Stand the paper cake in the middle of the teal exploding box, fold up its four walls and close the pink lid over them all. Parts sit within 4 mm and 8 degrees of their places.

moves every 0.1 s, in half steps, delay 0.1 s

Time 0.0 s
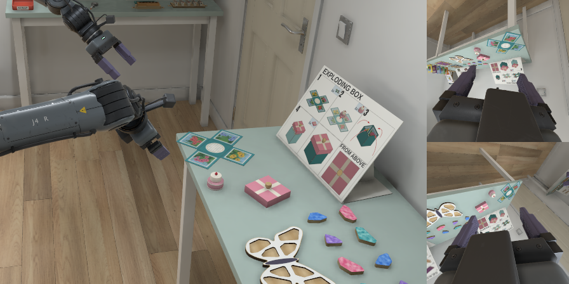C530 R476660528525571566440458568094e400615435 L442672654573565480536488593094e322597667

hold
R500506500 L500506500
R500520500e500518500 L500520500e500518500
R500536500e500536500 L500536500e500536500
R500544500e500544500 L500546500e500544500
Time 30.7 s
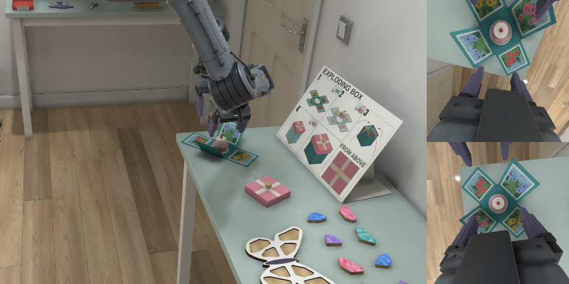C530 R525714639483592537591500541094e521629543 L512714668507598482408499461062e465625740

R505498506500466500500 L465508500507466505500
R505498506500466500500 L463510496508466506500
R505498506500468500500 L466510493508466506500
R504498507500468500500 L467512487508466506500
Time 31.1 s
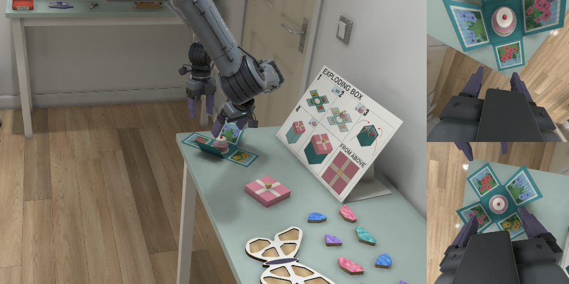C530 R527714640475591531578500563094e527627550 L504716668507599490421499438062e460627738

R505498509500468500500 L468516483508466509500
R504498507500466500500 L471518478508466509500
R505502506500470500500 L475520479507470507500
R504512504499480501500 L481524485505478506500
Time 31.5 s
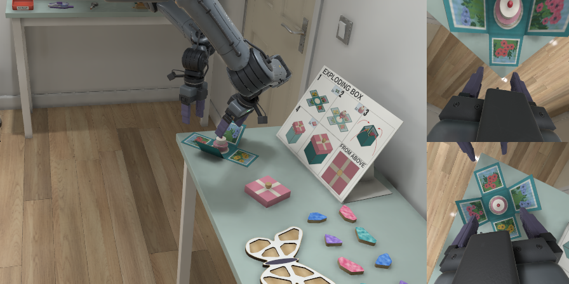C530 R528713642467591524559499581094e532625558 L497719664503600497441500420062e457633731

R501514504500488500500 L489524491503488503500
R499512501500494500500 L495516494501496501500
R500508500 L497508500
R501506499 L500504500
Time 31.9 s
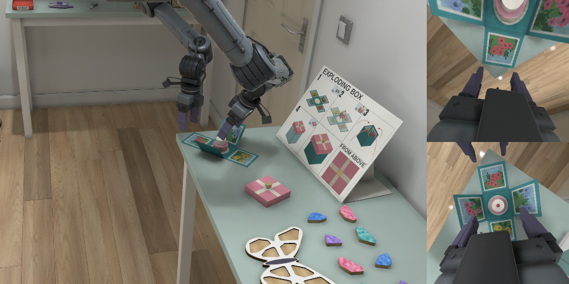C530 R528716642465591520550500587094e533624563 L494724662500600500450500413062e456636727

hold
hold
hold
R497510503500500500468 L501508501500498500532
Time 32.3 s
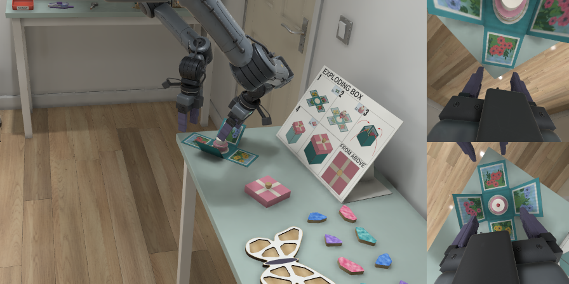C530 R528716642465591520550500587094e533624564 L494725662500600500450500414062e456636727

R494520503 L503518500
R494522503 L501522499
R496522501 L500526497
R494524503 L500526497499502499500
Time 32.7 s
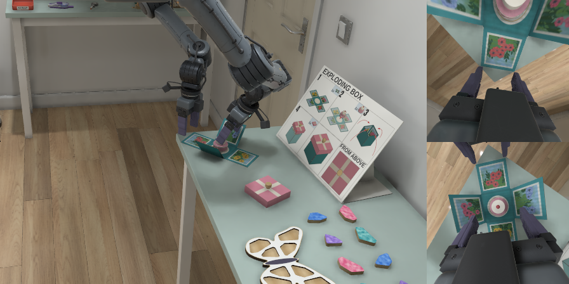C530 R527720643464591520550500587091e532625565 L495729662500600500451500413073e456636726

R493524504 L501524499
R493526504 L500520500500500500500
R493530504 L500516500
R493536504 L499510499
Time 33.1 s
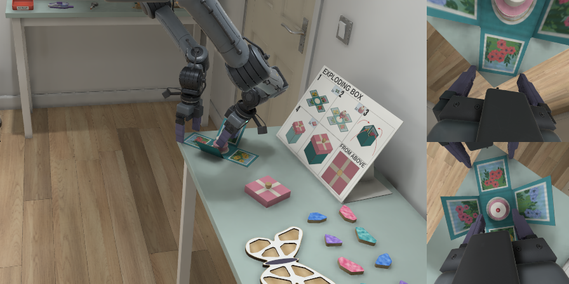C530 R526726643464591520550500587062e531627568 L495734661500600500450500413094e457636725

R491538505 L500506500
R493530504 L500506500
R496520501 L500506500
R499510501
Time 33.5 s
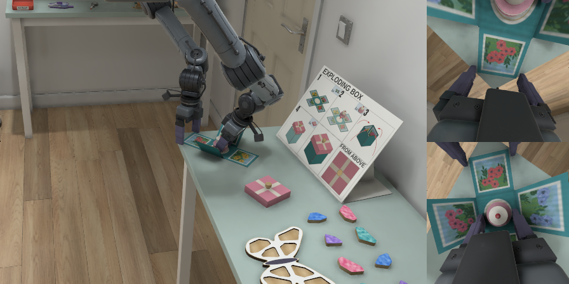C530 R524733644464591520550500587062e528629572 L495735661500600500450500413094e458636725

hold
hold
L500504500500500500497
hold
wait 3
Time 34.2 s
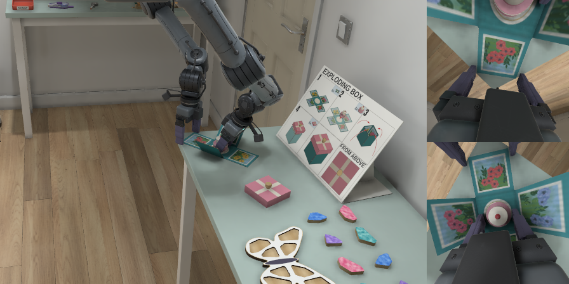C530 R524733645464591520550500587062e528629573 L495735661500600500450500414093e458636725

L500504500500500500497
hold
L500504500500500500497
hold
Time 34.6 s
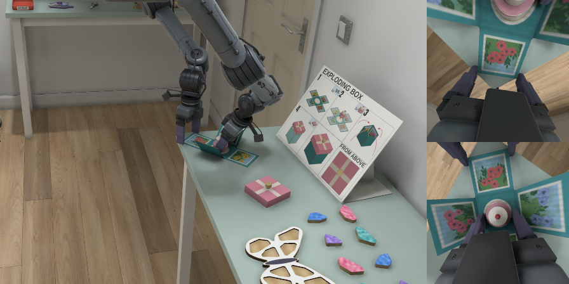C530 R524733645464591520550500587062e528629573 L495735661500600500450500413087e458636725

hold
L500500500
L500492500
L500482500e503496506
L501474499499500499500
L506466495496500493500
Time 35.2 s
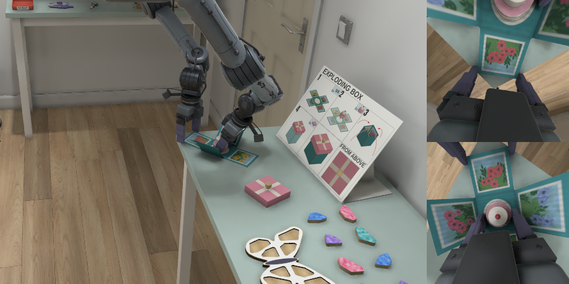C530 R524733645464591520550500587062e528629573 L495734661500600500450500413087e458636725

L513454491493500487500
L526448484491500481500
L536448477488502478500
L549456471487502477500
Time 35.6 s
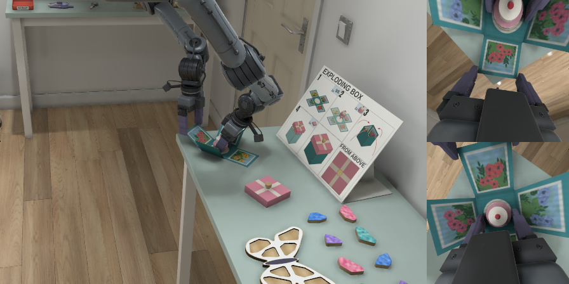C530 R524733645465591520549500587062e528629573 L498724660508600495451500413087e456633731

L558466466485500475500
L560480464487500477500
L554494467490502480500
L545504472491502484500e528496496
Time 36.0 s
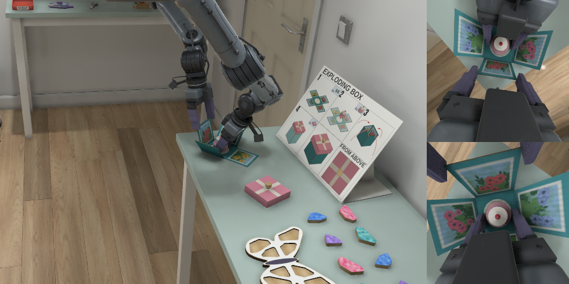C530 R524733645465591520549500587062e528629573 L510715653525596485451500413087e459630735

L535510479495502488500
L520510487496502493500
hold
hold
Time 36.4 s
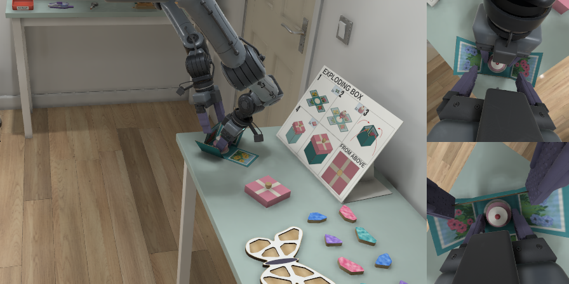C530 R524733645464591520550500587062e528629573 L518716648534592481450500413087e463630733

L497506500
hold
L497506500500502500507
hold
hold
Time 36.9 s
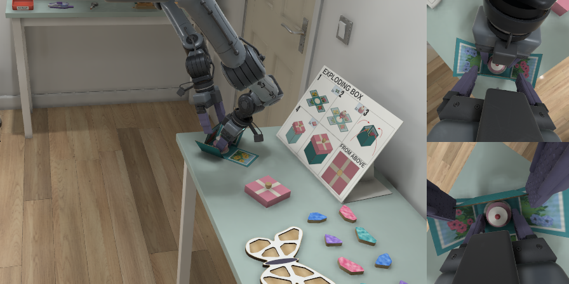C530 R524733645464591520550500587062e528629573 L518716648534592480450500413087e463630733

hold
hold
hold
R507498493499502499500
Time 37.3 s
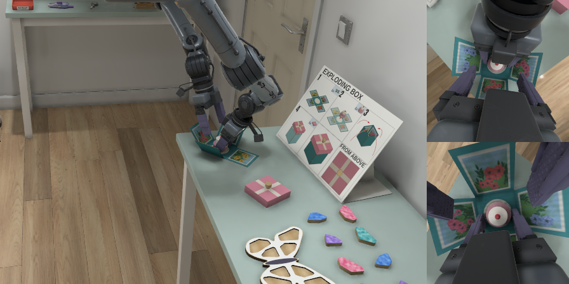C530 R524733645464591520550500587062e528629573 L518716648534592480450500414094e463630733

R522482485497502494500 L499500501
R542466475495500488500
R558462468489500483500
R562466464485500478500
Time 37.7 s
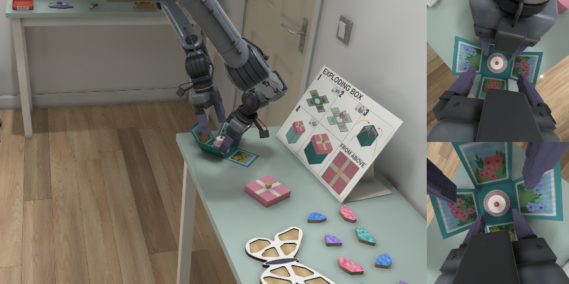C530 R531728641471594517550500587062e530627568 L518716648534592480450500414094e463630733

R561476466484500474500
R558482466484500474500
R557484467484500474500
R549490471487500477500
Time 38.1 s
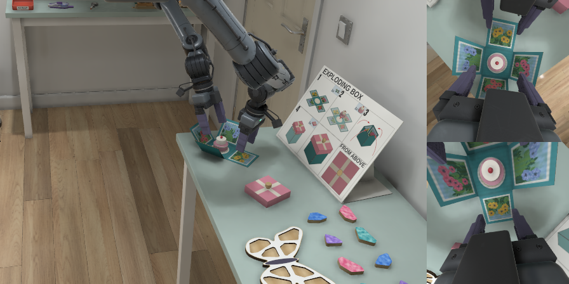C530 R542724634487599507550500586062e535623564 L518716648534592480450500414094e463630733

R535504479491500484500
R519512488495500491500
R506510497
R500508500
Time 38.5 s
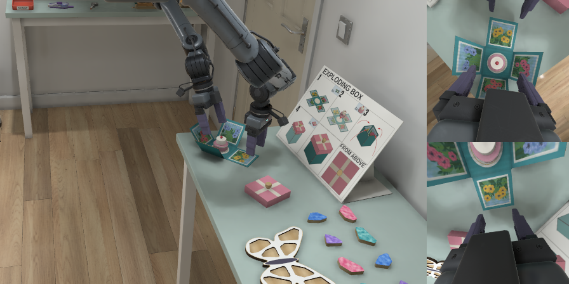C530 R551723629500600500550500586062e537621563 L518716648534592480450500414094e463630733

R500506500
hold
hold
R500508500500500500532 L501510499500500500468
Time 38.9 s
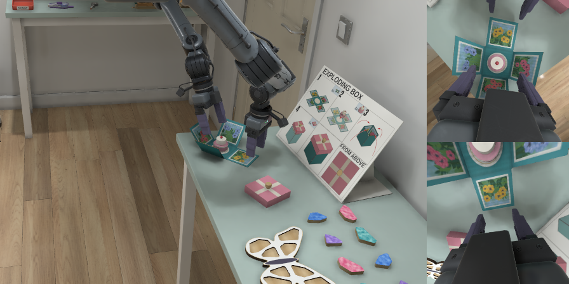C530 R551725629500600500550500586062e536621564 L518716648534592480450500414094e463630733

R500516500 L506520497
R500524500 L506524497
R501526501 L506522497499498499500
R501526501 L504522499
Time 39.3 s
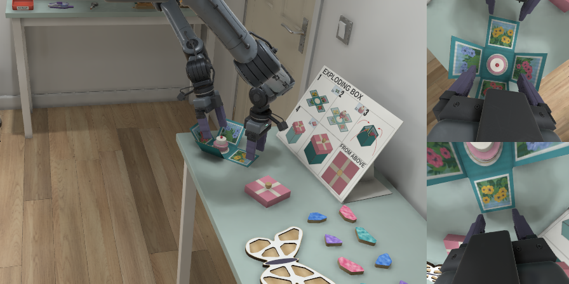C530 R551729629500600500550500586065e536622565 L519720648534592480450500413088e464631732

R500524500 L503524497
R500520500 L506528495499500499500
R500516500 L507532493
R500512500 L509534498
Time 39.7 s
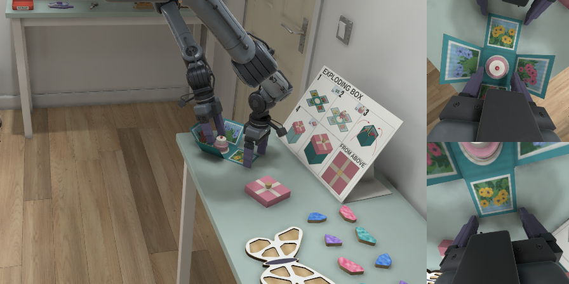C530 R551734629500600500550500586094e534624568 L520726647535591480450500413062e464632729

R500508500 L509536495
R500506500 L506530495e512504481
R500504500 L503520497
R500504500 L504510502
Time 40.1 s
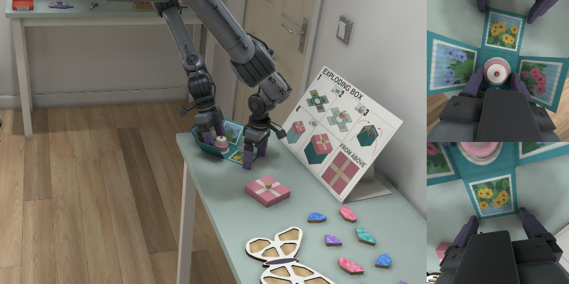C530 R551735629500600500550500586094e534624569 L522733646535591479450500413062e466634724

hold
hold
R500504500500500500497 L500506503500500500497
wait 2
R500504500500500500496
R500504500500500500497 L500508503500500500497
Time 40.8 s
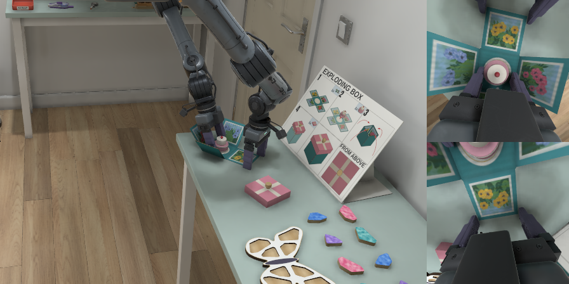C530 R551735629500600500550500586090e534624569 L522733646535591480450500413059e467634724

hold
R500504500500500500497 L499508501500500500497
hold
L497508500501502501497
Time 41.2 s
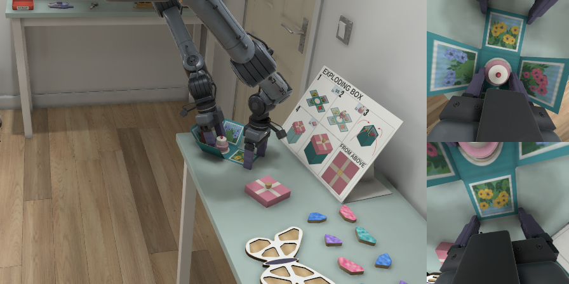C530 R551735629500600500550500586087e534624569 L522733646536591480450500413054e467634724

hold
R499500499 L497508500500500500500
R499492499
R497482500
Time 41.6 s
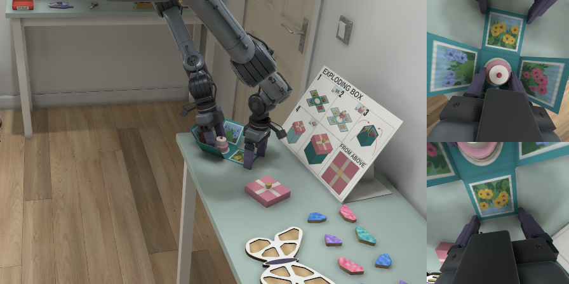C530 R551735629500600500550500586087e534624568 L522733646536591480450500413052e467634724

R496474501501500501500
R491464505504500507500
R486456508507500513500
R473450514509500519500
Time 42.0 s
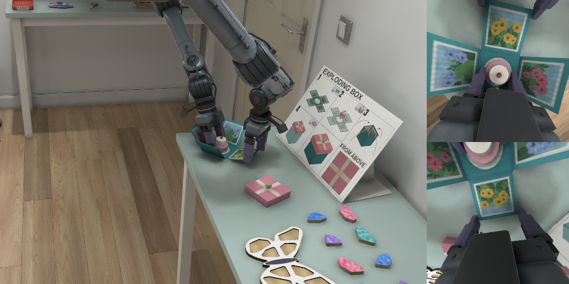C530 R550728630497600502550500587087e535623565 L522733646536591480450500413052e467634724

R462450521512500522500e511488485
R449456528513500523500
R441466533515500525500
R439480534513500523500
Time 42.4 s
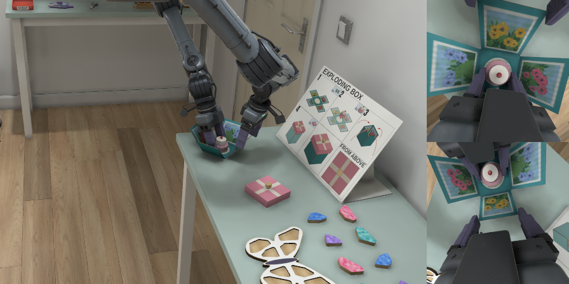C530 R541717635482598511550500587087e537621562 L522733646535591480450500413052e467634724

R443494533510500520500
R452504528508500517500
R464510523507502513500
R477510513504502507500
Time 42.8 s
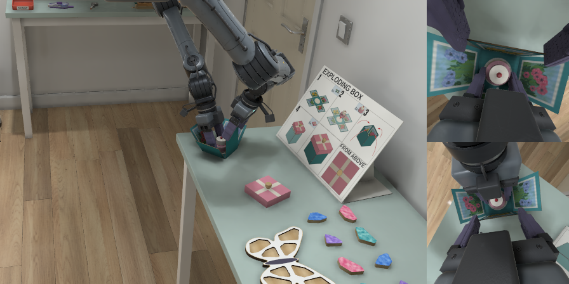C530 R530715641468593518549500587087e535623563 L522733646536591480450500413052e467634724

R491508505
hold
hold
R500506500501502499507 L497506503500500500510
hold
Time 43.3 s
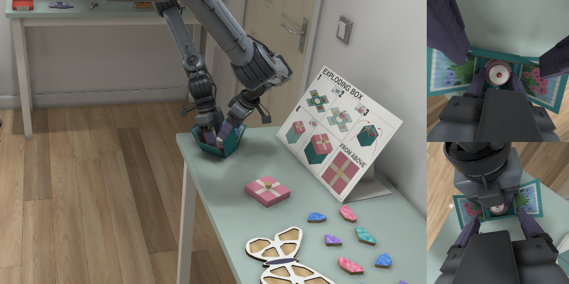C530 R528716642466592519550500587087e534624564 L522733646536591480450500413052e467634724

R503504500
L497508503501500501500
L498508504
R500502500500500500500
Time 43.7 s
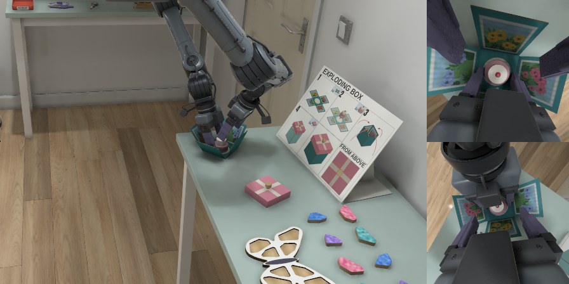C530 R528716642466592520550500587094e534624564 L522733645536591479450500413061e467634724

R512496492 L494496505
R532484479500502500500 L488478511501500501500
R543480461500512500500 L481454512501500501500
R539486445501524501500 L475436515503500503500
